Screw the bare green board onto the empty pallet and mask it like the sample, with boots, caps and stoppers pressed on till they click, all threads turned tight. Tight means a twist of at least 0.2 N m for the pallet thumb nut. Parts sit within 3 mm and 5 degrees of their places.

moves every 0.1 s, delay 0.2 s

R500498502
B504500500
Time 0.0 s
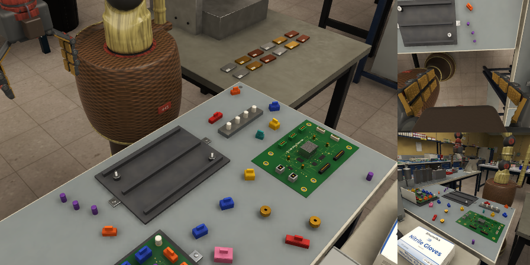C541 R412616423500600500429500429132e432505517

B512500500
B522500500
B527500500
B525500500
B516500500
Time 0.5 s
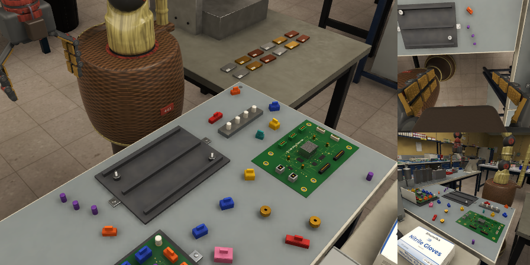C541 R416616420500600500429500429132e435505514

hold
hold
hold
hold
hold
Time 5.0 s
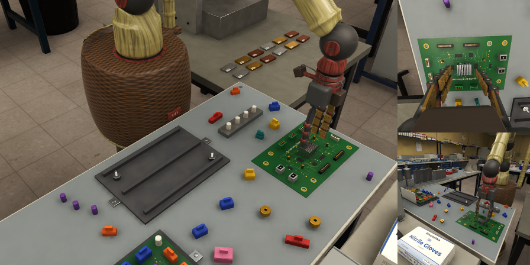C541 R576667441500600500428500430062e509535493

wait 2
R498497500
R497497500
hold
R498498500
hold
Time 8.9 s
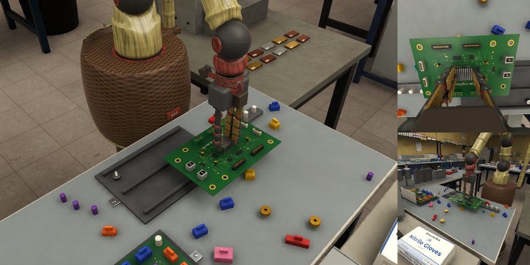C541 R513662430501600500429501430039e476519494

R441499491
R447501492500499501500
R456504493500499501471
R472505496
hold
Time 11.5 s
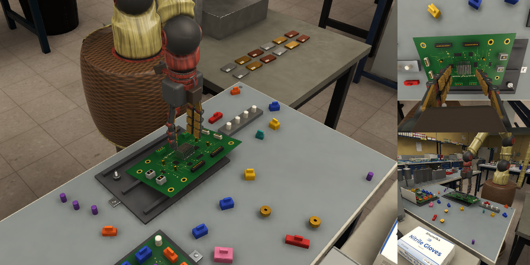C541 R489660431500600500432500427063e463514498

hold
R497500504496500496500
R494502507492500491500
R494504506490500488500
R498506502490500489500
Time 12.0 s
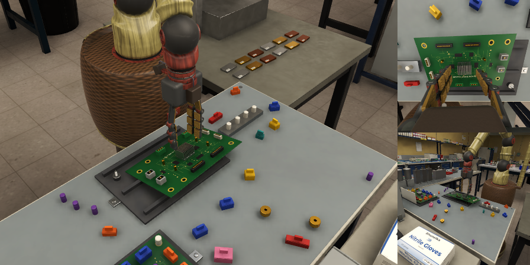C541 R489660432502600498432500427063e463514499

R501512498493500493500
R503516497497500498460
R503516497499500500460
R502513499500500500460
R500507501
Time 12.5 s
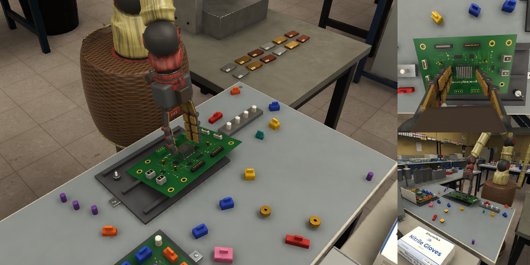C541 R489667432516598485432500427063e459515502

hold
R499498501499500500460
R500498501500500500460
R500499501500500500460
R500499501500500500490
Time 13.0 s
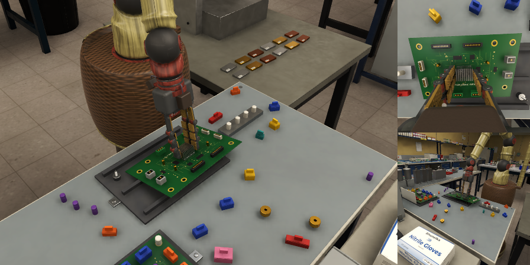C541 R489670432516598485432500427040e460517499

R500499500500500500490
R500499500500500500490
hold
R500498501
R500495501
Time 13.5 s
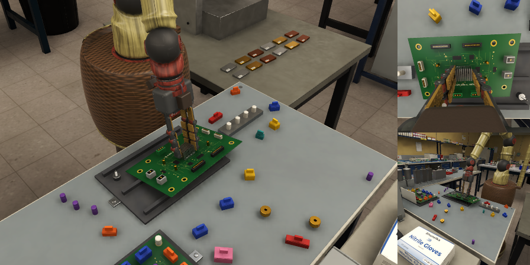C541 R489669432516598485432500427039e460517499

R500490501501500500500
R500482501503500503500
R499478502507500507500
R499475501510500511500
R499477500511500512500
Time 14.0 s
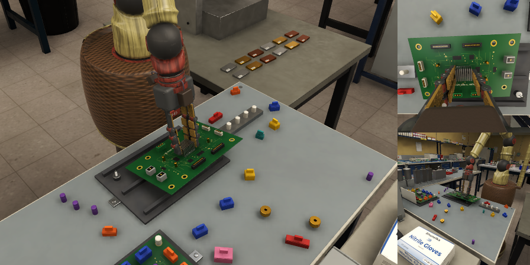C541 R489665432514598488432500427039e460515500

R496483498507500509500
R491493496
R483499491500501500500
R478502487500502500500
R477507486500503500500
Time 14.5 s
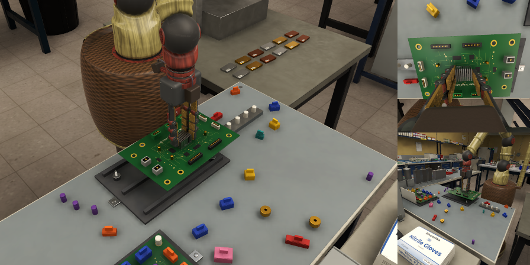C541 R487659430500600500432500427039e463513498

R481511488
R488511493
R495507497
R498502500
hold
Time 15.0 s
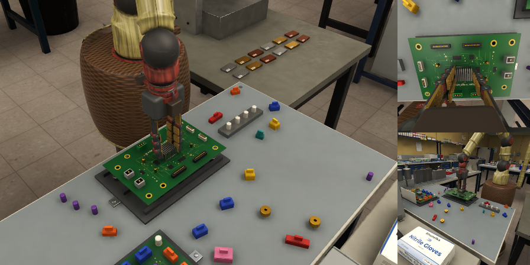C541 R478664424500600501430501429039e460516492

R500497502499501500500
hold
hold
hold
R499498501
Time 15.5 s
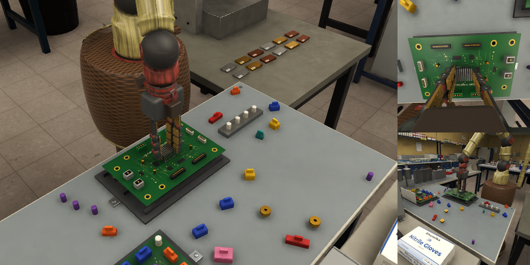C541 R478665424500600500429500429039e460517491

R497499503
R496500504
R497501504
R498502503
R499503503
R500503502
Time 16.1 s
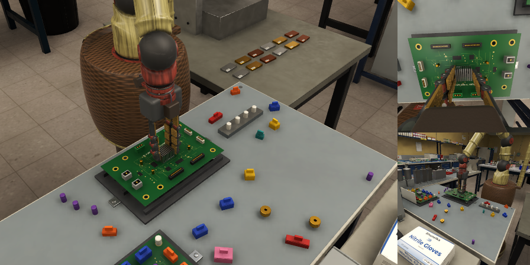C541 R477666425500600500429500429039e460517491

R500503501
R500504501
R500504501
R500503502
R500503502
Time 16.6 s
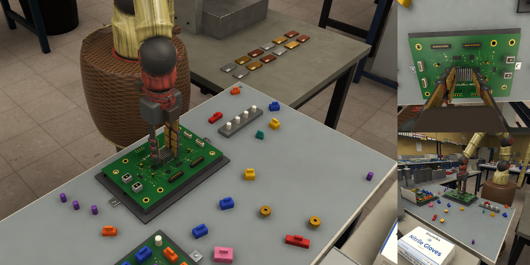C541 R476669425500600500429500429039e460518489

R500503502
R500502501
hold
hold
R500499501
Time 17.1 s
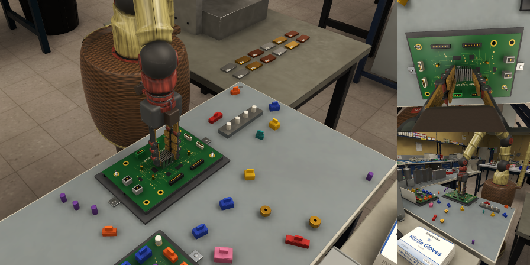C541 R476671425500600500429500429039e460519488

R500498501500500500510
R500498501500500500509
hold
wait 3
R500497501
R501491501
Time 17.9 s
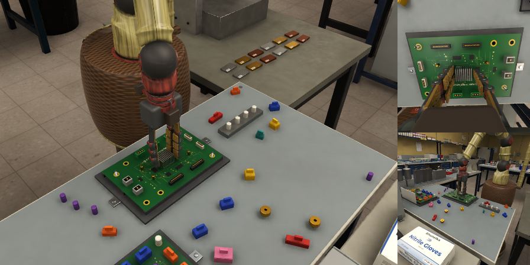C541 R476671425500600500429500429049e460519488

R504484499500499500493
R514477493500493500500
R525475486500485500500
R540480477500475500500
R551487470500467500500
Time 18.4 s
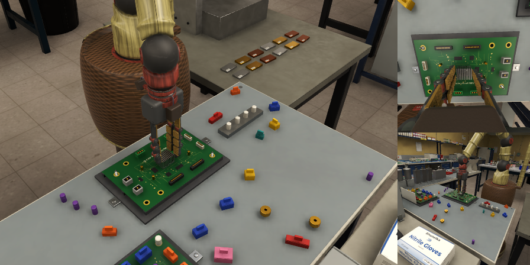C541 R479666424500600500432500427041e461518490

R557494466500462500500
R557497465500461500500
R557499466500461499500
R557498466500461499500
R557500466499462498500
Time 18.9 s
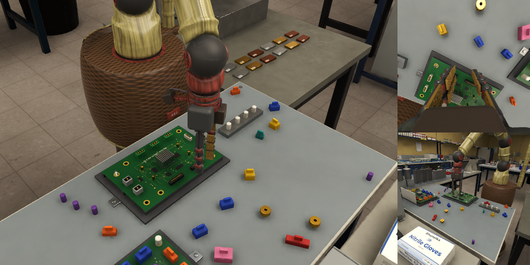C541 R504660409499600501481500402041e472523482

R555503467499463498500
R548509471499468499500
R539514477499475499500
R525516486499484499500
R513513493499492499500
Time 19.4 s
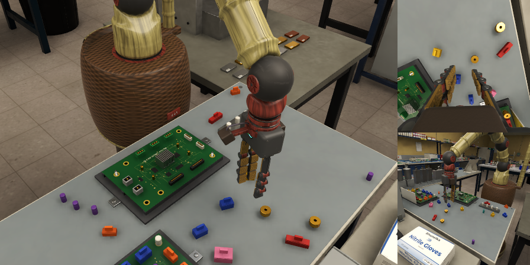C541 R532662392499600501544501410041e488538469

R503507498
hold
hold
hold
hold
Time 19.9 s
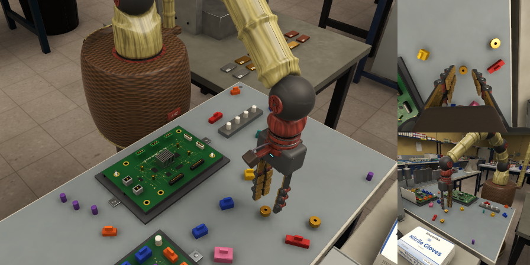C541 R539668387499600500558501418041e493545465

hold
R499506502
R498514502500500499466
R498520503
R498517501500500500460
R499510501
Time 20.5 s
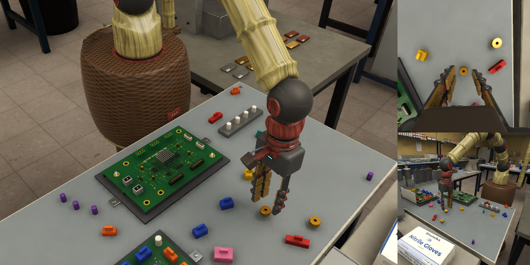C541 R539671388500600500557500418041e493546464

hold
hold
hold
hold
hold
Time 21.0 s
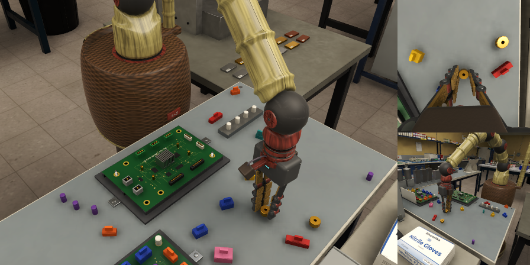C541 R539676387500600500557500418024e493549463

hold
R500496501
R500490501
R499480502
R495468507500496500500
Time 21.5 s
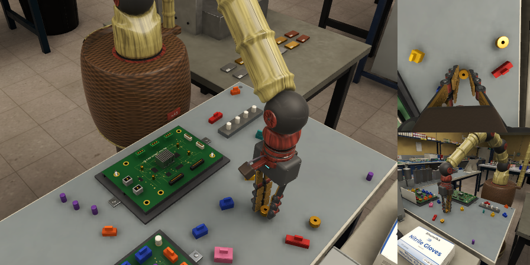C541 R539676387500600500557500418023e493549463

R490459515500490500500
R482461528500481500500
R474469540500472500500
R467482551500463500500
R463492556501457500500
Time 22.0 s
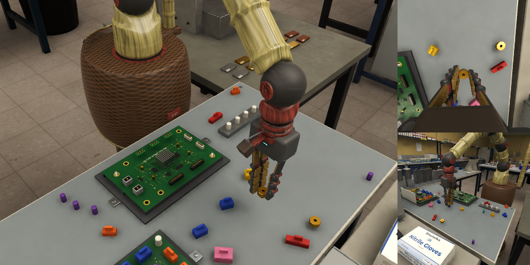C541 R535662393500600500568499427023e489537471

R461499558501454501500
R462502557501454501500
R466507550501460501500
R472513542501469501500
R481515527501480501500
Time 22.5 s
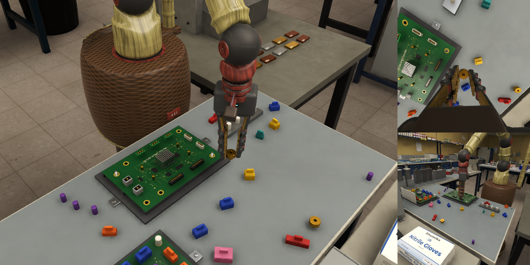C541 R517658420501600499600499491023e476520489

R489514515501490500500
R496507506501496500500
R498502503500499500500
hold
hold
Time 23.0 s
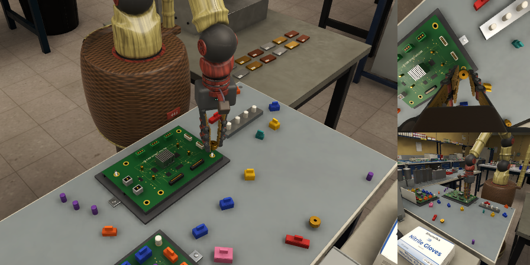C541 R508665432500600501597500523023e473519494

hold
hold
hold
R499499500
hold
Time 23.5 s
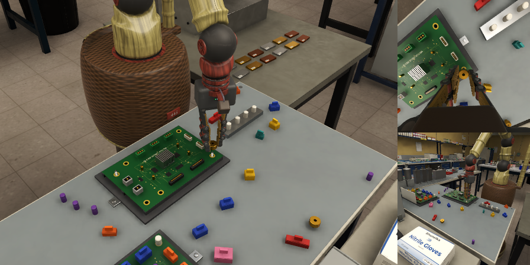C541 R508665432500600500597500523023e473518494

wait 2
R499499501
R499501501
R500503501
R500504501
R500504501
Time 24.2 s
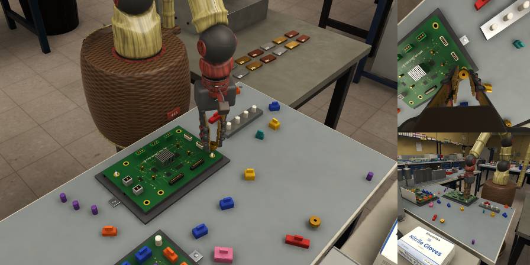C541 R508665432500600500597500523023e473519494

R499504501
R499504501
R499504501
R499504501
R499503501
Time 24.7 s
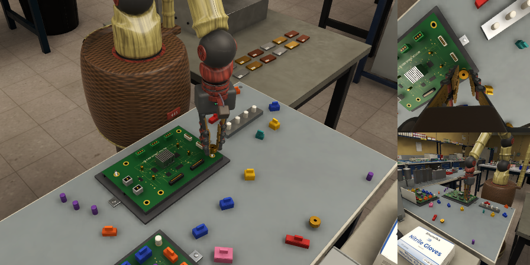C541 R508668432500600500597500523023e474520492

R499502501
hold
hold
R499500501500524500500
R499500501500549500500
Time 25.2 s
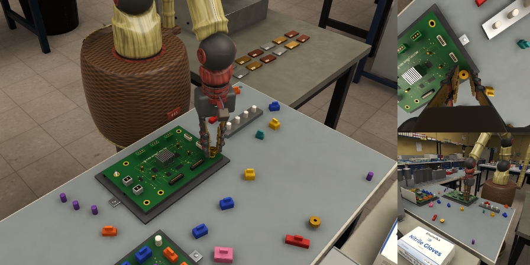C541 R508670432500600500597500523023e475521491

R499500501500562500500
R499500501500563500500
R499499501500564500500
R498499501501564500500
R498499502501564500500
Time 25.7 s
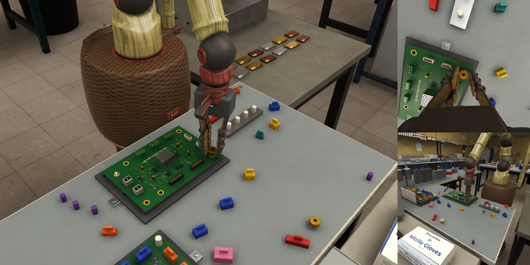C541 R508670432500600500587499451023e475521491

R498499502500563500500
R498499502500563501500
R498499502501563501500
R498499502501563500500
R498499503500563500500
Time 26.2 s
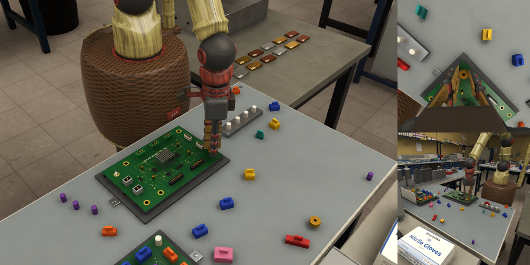C541 R508670432500600499494499400023e475521491

R498499503500563500500
R499499503501563500500
R499499503501563500500
R499499503501563500500
R499499503501563500500
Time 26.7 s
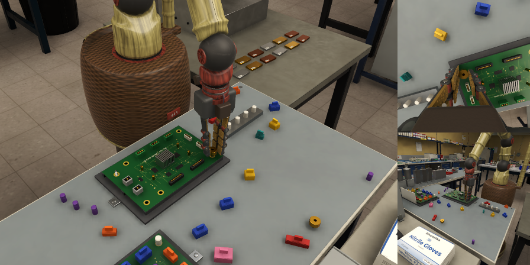C541 R508670432500600499408500460023e475521491

R500499503501563500500
R500499502500563500500
R500499502500563500500
R500499502500563500500
R500499502500563500500
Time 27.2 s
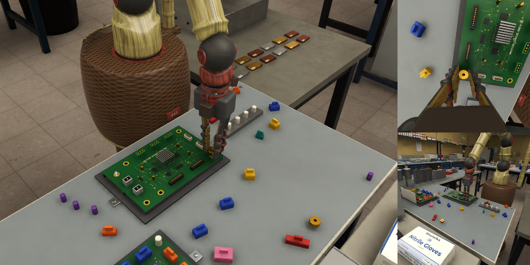C541 R508670432500600500423500563023e475521491

R500499501500563500500
R500499501500563500510
R500499501500563500508
R500499501500555500500
R500499501500515500500
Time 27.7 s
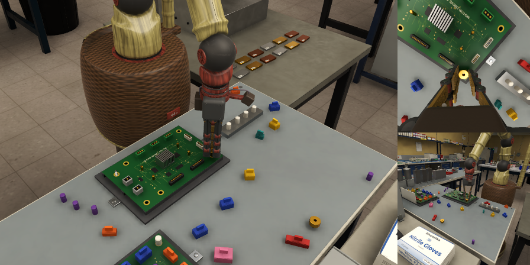C541 R508670432500600500521500598023e475521491

R499498501500469500500
R499498501500443500500
R499498501500437500500
R500499501500437499500
R500498501500437499500
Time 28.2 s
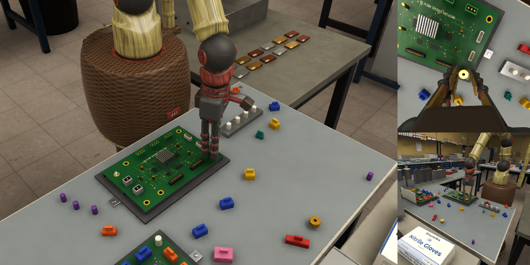C541 R508670432500600500524500597031e475521491

R499498501500437500500
R499498501500437500500
R499499501500437500500
R499499500500437500500
R499498500500437500500
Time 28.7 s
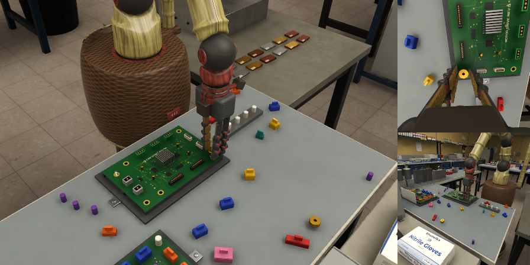C541 R508670432500600500432500573031e475521491

R499498501500437500500
R499498501500437500500
R499499501500437500500
R500498501500437500500
R500499501500437500500
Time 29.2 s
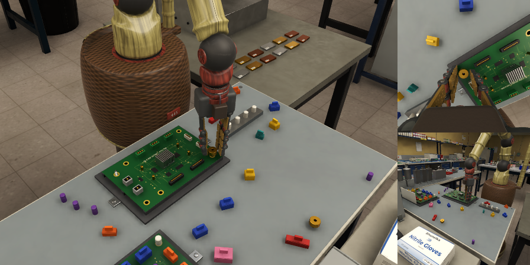C541 R508670432500600500407500462031e475521491

R500498501500437500500
R499499500500437500500
R499498500500437500500
R499498501500437500500
R499498501500437500500
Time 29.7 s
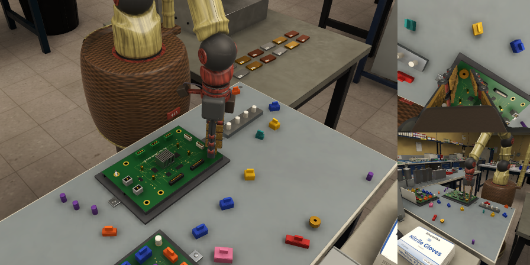C541 R508670432500600500481500402031e475521491

R499499501500437500500
R500499501500437500500
R500498501500437500469
R500498501500437500500
R499498501500441500500
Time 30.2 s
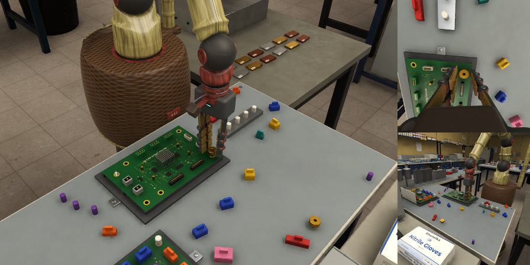C541 R508670432500600500585500448031e475521491

R499499501501462500500
R499498501500484499500
R499498500500497499500
hold
hold
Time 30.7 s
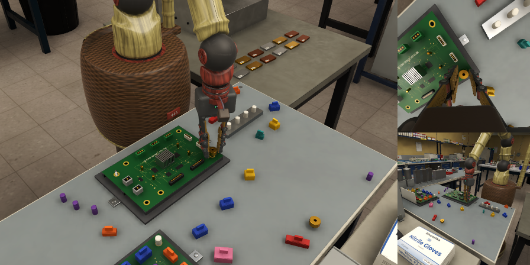C541 R508670432500600500597500523024e475521491

hold
hold
R499498501500525500500
R499498501500549501500
R499498501500562501500
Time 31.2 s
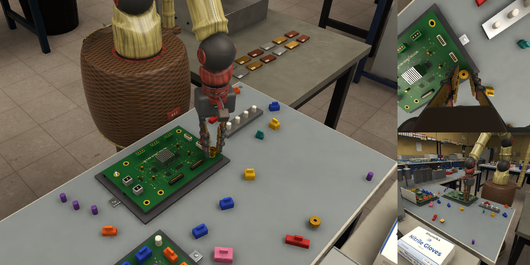C541 R508670432500600500597500523023e474521491

R499498501500562500500
R499498501500563500500
R499498501500563500500
R499498501500563500500
R498498501501563500500
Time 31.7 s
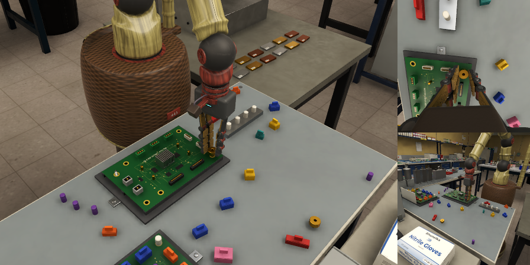C541 R508670432500600500574499432023e474521492

R499498501501563500500
R499498501500563500500
R499498502500563501500
R499498502501563500500
R499498502501563500500
